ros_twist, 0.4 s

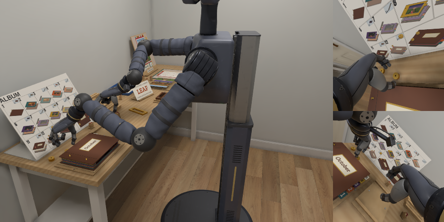R 522 42 929, 24 4 -97, 96 15 24, 57, tips 15 11 124, 23 82 125, 6 83 125, -10 40 66, -21 39 60. L 645 229 851, 0 0 -100, -97 -25 0, 48, tips 15 -16 124, 23 -78 125, 6 -79 125, -10 -40 66, -21 -39 60. Base. Camera 48 1151 1436, 14 -91 -40, -99 -15 -1

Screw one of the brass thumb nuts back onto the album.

right_twist: {linear: {x: 0.000, y: 0.000, z: 0.000}, angular: {x: 0.00, y: 0.00, z: 0.00}}
right_gripper: {position: 0.056}
right_thumb: {thumb_x: 0.000, thumb_y: 0.000, thumb_z: 0.000}
right_index: {index_x: 0.000, index_y: 0.000, index_z: 0.000}
right_middle: {middle_x: 0.000, middle_y: 0.000, middle_z: 0.000}
right_ring: {ring_x: 0.000, ring_y: 0.000, ring_z: 0.000}
right_little: {little_x: 0.000, little_y: 0.000, little_z: 0.000}
left_twist: {linear: {x: -0.003, y: -0.002, z: 0.001}, angular: {x: 0.00, y: 0.00, z: 0.00}}
left_gripper: {position: 0.048}
left_thumb: {thumb_x: 0.000, thumb_y: 0.000, thumb_z: 0.000}
left_index: {index_x: 0.000, index_y: 0.000, index_z: 0.000}
left_middle: {middle_x: 0.000, middle_y: 0.000, middle_z: 0.000}
left_ring: {ring_x: 0.000, ring_y: 0.000, ring_z: 0.000}
left_little: {little_x: 0.000, little_y: 0.000, little_z: 0.000}
cmd_vel: {linear: {x: 0.000, y: 0.000}, angular: {z: 0.000}}
